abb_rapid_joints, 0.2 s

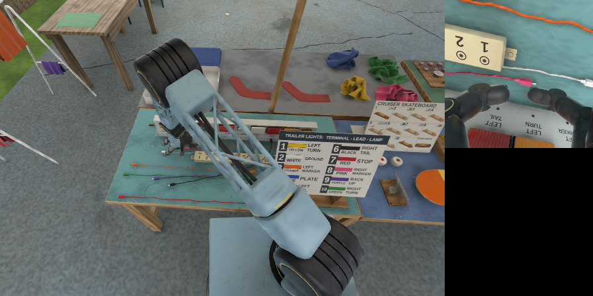R joints -43 61 -8 96 -10 17 -46, 662 381 936, 20 -7 -98, -6 99 -8, 23, tips 0 -24 158, 30 117 164, 0 22 160, -30 125 157. Torso joints 769. Base. Head -2 57. Camera 11 201 1908, 55 -2 -83, -3 -100 0
MoveAbsJ [-42.5,61.4,-8.5,96.0,-10.0,16.7,-45.7], vmax, fine, tool0;
g_MoveTo 22.9;
Set_thumb [0.0,-24.4,157.9];
Set_index [30.3,117.2,163.6];
Set_middle [0.0,21.8,159.8];
Set_ring [-30.3,124.7,157.0];
Set_torso [769.4];
Set_base [0.0,0.0,0.0];
Set_head [-1.6,56.6];

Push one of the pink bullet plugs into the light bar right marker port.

MoveAbsJ [-34.7,60.0,-1.9,99.1,-19.1,9.0,-59.3], vmax, fine, tool0;
g_MoveTo 22.6;
Set_thumb [0.0,-24.5,158.0];
Set_index [30.3,122.4,159.3];
Set_middle [0.0,21.9,159.7];
Set_ring [-30.3,124.4,157.2];
Set_base [-0.1,0.0,0.0];
Set_head [-1.7,56.6];
